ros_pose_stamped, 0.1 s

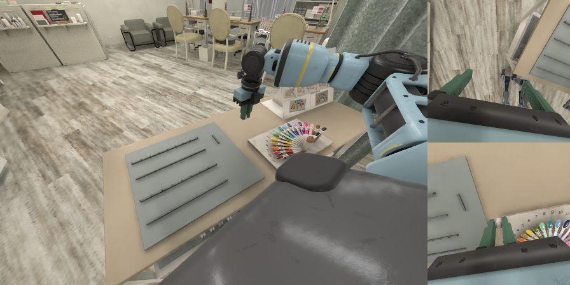R 506 -449 128, -1 -1 -100, -11 -99 1, 15. L 423 287 301, 0 0 -100, 0 -100 0, 110. Base. Head -37 47. Camera 198 -48 486, 54 -41 -73, -61 -79 0
right_pose: {position: {x: 0.5058, y: -0.4489, z: 0.1279}, orientation: {x: 0.998, y: -0.056, z: -0.005, w: 0.006}}
right_gripper: {position: 0.0150}
left_pose: {position: {x: 0.4226, y: 0.2872, z: 0.3006}, orientation: {x: 1.000, y: 0.000, z: 0.001, w: 0.001}}
left_gripper: {position: 0.1100}
base: {forward: 0.0000, left: 0.0000, turn_left: 0.000}
head: {pan: -0.652, tilt: 0.820}

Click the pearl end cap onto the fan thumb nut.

right_pose: {position: {x: 0.4611, y: -0.4779, z: 0.1325}, orientation: {x: 0.998, y: -0.056, z: -0.008, w: 0.006}}
right_gripper: {position: 0.0001}
base: {forward: 0.0000, left: 0.0002, turn_left: 0.000}
